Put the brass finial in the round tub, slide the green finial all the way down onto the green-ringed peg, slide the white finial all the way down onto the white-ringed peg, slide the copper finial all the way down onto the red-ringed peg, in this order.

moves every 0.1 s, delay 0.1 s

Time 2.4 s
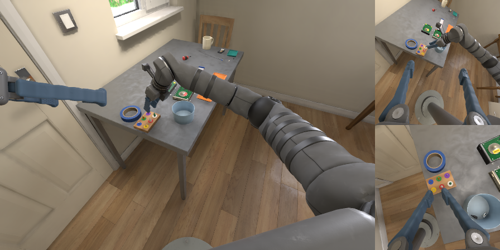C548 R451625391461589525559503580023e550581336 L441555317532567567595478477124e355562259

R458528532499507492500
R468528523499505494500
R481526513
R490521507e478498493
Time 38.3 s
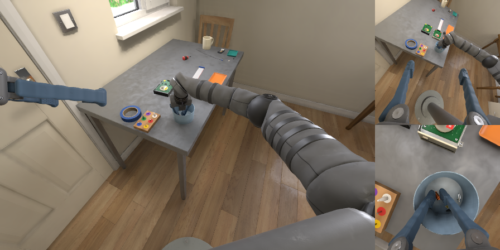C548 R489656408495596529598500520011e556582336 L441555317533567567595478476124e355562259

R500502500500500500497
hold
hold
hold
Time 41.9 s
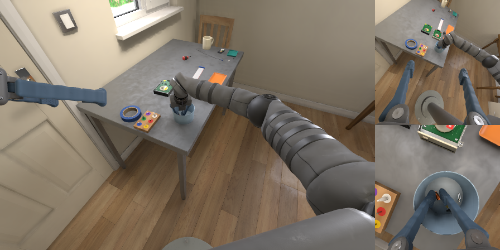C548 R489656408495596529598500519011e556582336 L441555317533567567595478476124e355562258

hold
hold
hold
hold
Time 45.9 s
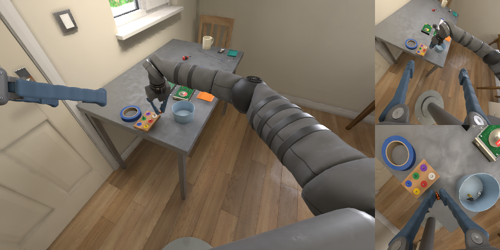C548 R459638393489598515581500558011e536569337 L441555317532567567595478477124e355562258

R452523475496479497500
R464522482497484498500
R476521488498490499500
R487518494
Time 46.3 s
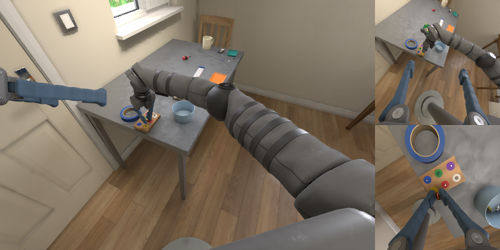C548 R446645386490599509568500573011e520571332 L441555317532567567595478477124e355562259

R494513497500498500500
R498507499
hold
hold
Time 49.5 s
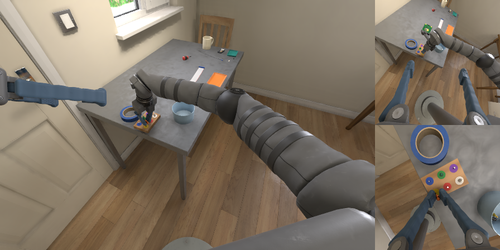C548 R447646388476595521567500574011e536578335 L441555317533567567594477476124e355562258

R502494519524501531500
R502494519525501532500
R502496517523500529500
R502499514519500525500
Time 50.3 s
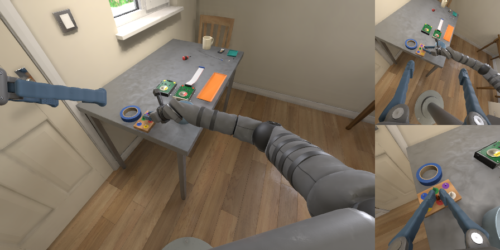C548 R448646396438559552567505574011e563602327 L441555317533567567595477476124e355562258

R500505501
hold
hold
hold
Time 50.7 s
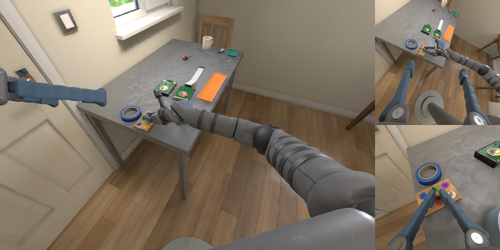C548 R448647396438558552567505574011e563604326 L441555317533567567595478476124e355562258

R500500500501499501500
R500501500502498501500
R500502500503497503500
R500503500503496504500
R500504500503496504500
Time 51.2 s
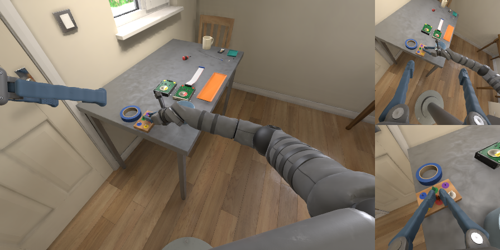C548 R448647396436556552565505576011e564605325 L441555317533567567595478476124e355562258

R500504500503496503500
R500505499
R500507499
R500508500
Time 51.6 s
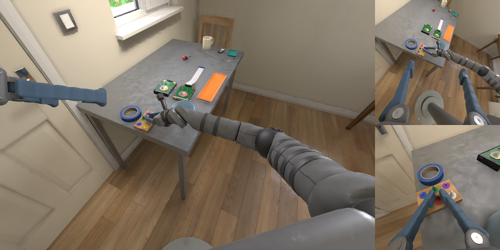C548 R448648396432553551562504578011e566606324 L441555317533567567595478476124e355562258

R499505500
hold
hold
hold
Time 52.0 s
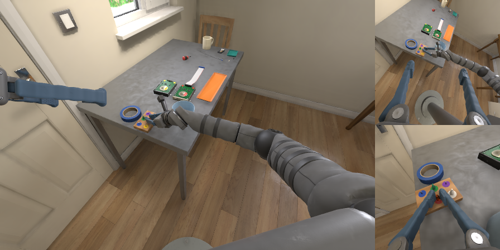C548 R448650396432552551562504579011e565607324 L441555317533567567595478476124e355562258

R500500500500500500512
hold
hold
hold
hold
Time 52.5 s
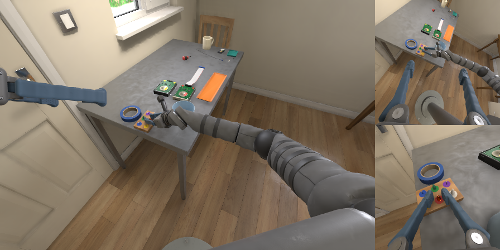C548 R447650396432552551562504579022e565607324 L441555317533567567595478476124e355562259

R500498501
R500494500500500500509
R501486500
R502478498500500500521
R508470494
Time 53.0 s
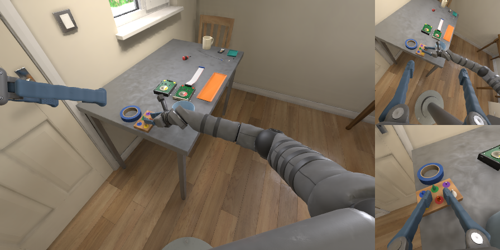C548 R448647396432552551562504579037e566605324 L441555317533567567595478476124e355562258

R514465489500500500513
R523462484
R526461481
R524468482
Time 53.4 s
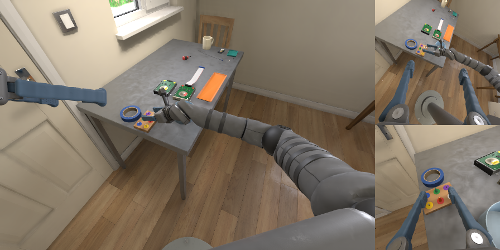C548 R452636393432552551562504578060e575602325 L441555317533567567595477476124e355562258

R519476486
R511487491
hold
hold
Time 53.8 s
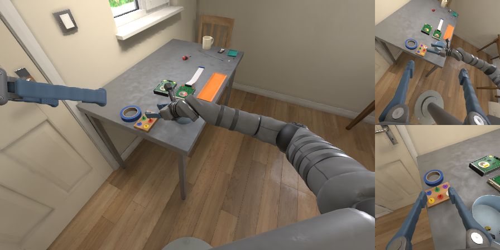C548 R458629388432552551562504578060e581600325 L441555317533567567595477476124e355562258

hold
hold
hold
hold
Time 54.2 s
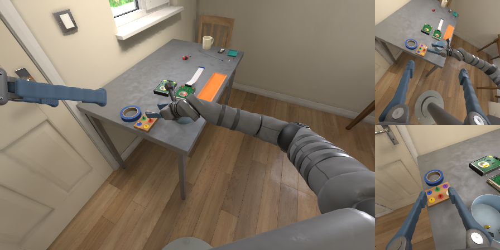C548 R459629388432552551562504579060e581599325 L441555317533567567595478476124e355562258

hold
hold
hold
hold
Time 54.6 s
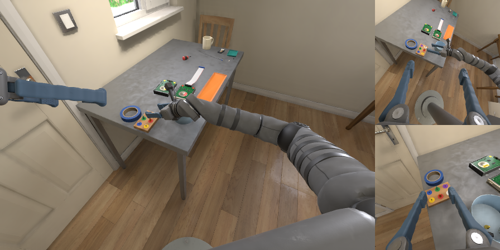C548 R459629388432552551562504579060e581599325 L441555317533567567595478476124e355562258

done
